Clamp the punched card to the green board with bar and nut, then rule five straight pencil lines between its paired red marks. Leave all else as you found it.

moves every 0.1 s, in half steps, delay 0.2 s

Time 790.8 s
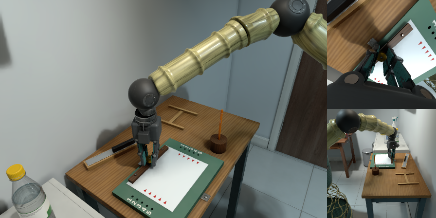C532 R483634394499600499596500474021e589539436

R499498503502604499500
R499498503502604499500e499464445
R499498503502604499500
R499496503502604499500
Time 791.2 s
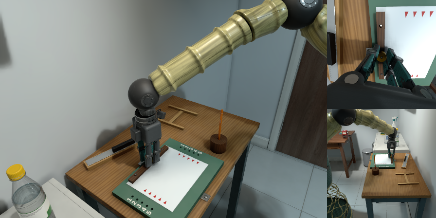C532 R483634394500600499551500414021e590531425

R499496503502604499500e497472435
R499496503502604499500
R499496503502604499500
R499496503504598498500e497488455
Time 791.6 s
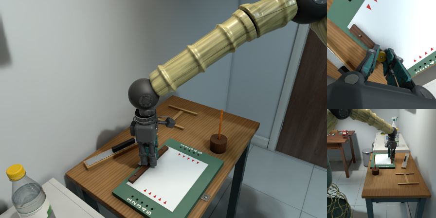C532 R483634394499600499476499403021e589524413

R499496503504592498500e498500490
R499496503501590497500e499500492
R499496503500590500500e499498492
R499496503502590499500e499500503
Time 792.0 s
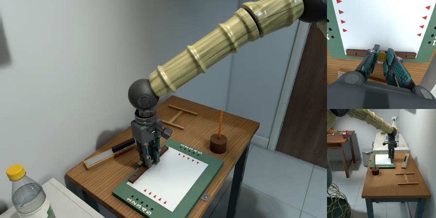C532 R483634394500600500418500442021e589521405

R499496503502590499500e500504509
R499496503502590499500e499500498
R499496503502590499500e498500496
R499496503500586500512e500500500
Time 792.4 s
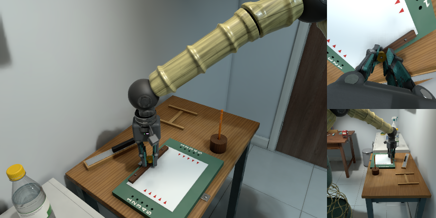C532 R483634394500600500400500506021e589522405

R499496503500560500500e500500500
hold
hold
hold
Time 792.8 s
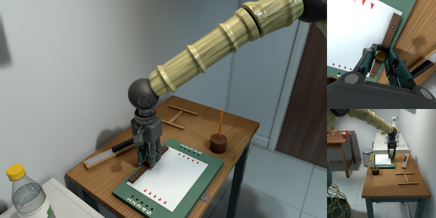C532 R483634395500600500416500554033e589521405

R502500499500466500500
R502500499500424500500
R500500500500402500500e501526565
R500500500500398500500
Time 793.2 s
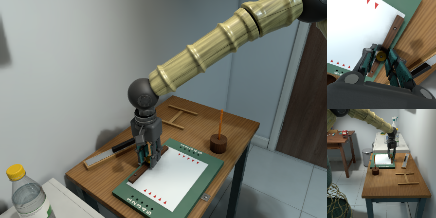C532 R483634395500600500408500539033e589522406

R500500500500396500500
R500500500500396500500e499534562
R499500498497398499500
R500502500497398499500
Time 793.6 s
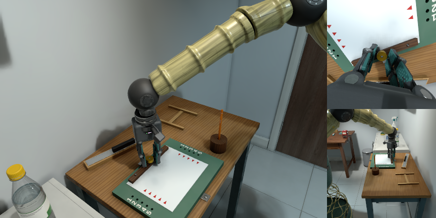C532 R483634394500600501407500464033e590527419

R502500499500398500500e498536549
R502500499500398500500
R500500500500396500500e498538545
R500500500498396501500
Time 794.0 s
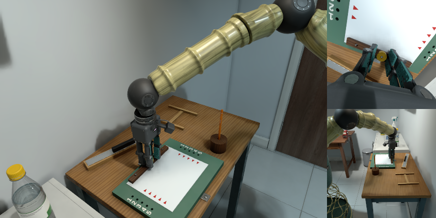C532 R483634394500600500458500409033e589535431

R499500498498398501500e498540538
R500500500500398500500
R500502500500398500500e496538530
R501500497500396500500
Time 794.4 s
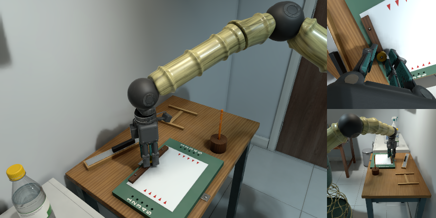C532 R483634395500600500533500406033e589543440

R500500500498396501500e497538528
R500500500498398501500e497540528
R502502499500398500500
R502500499500398500500e496534520
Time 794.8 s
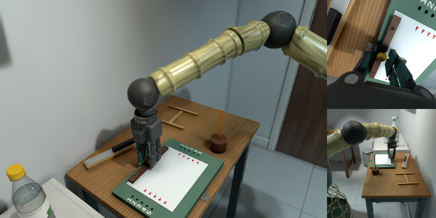C532 R483634395500600500590500456033e588551446

R499500498500398500500
R498500501498398501500e497534517
R500500500498396501500
R502500499500396500500e496532515
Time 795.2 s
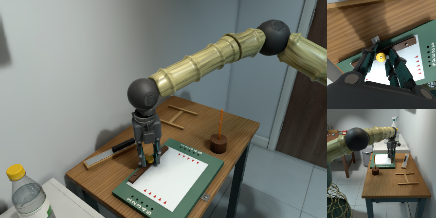C532 R483634395500600500595500530033e587558450

R501500497500396500500
R499500498500398500500e497532512
R500500500498398501500
R501500502498400501500e499528512
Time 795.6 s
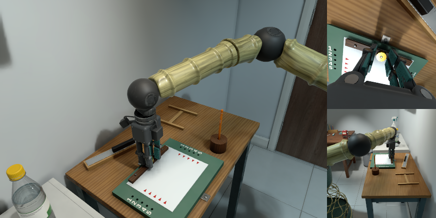C532 R483634395500600500547500588033e587565453

R500500500500430500500
R500500500500472500500
hold
hold
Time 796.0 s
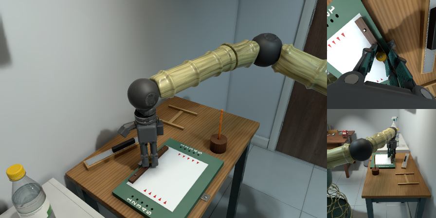C532 R483634395500600500489500599033e586571456

R500500500500500500467
hold
hold
hold
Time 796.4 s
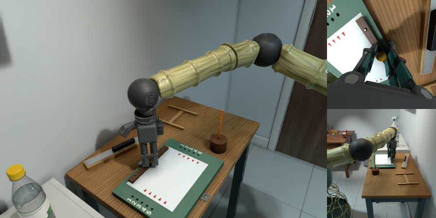C532 R483634395500600500489500599026e586571456

R501500502500504500500
R500500500502536499500
R500500500502578499500e501482493
R501500502502600499500
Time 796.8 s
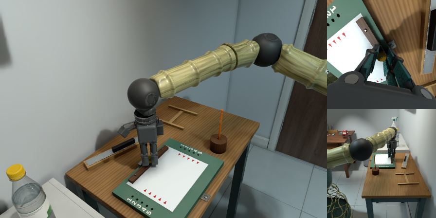C532 R483634394500600500493500600023e586570456

R501500502502604499500e505474491
R501500502502604499500
R501500502502606499500e502470486
R501500502502606499500
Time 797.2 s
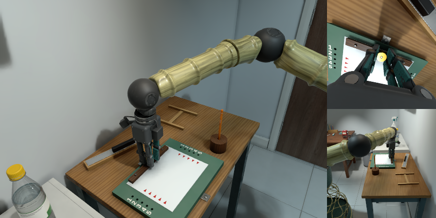C532 R483634394500600500561500579023e587566454

R501500502502606499500e501468482
R501500502501604497500
R501500502501606497500e501464478
R501500502503608497500e503464477
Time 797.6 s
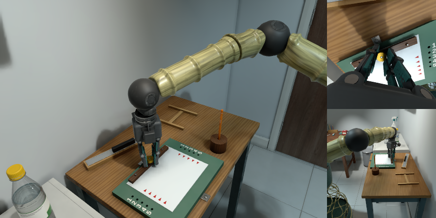C532 R483634394499600500599501513022e588559451

R501498502504608498500
R501498502502610499500e503460472
R501498502502610499500
R501498502502610499500e502460466
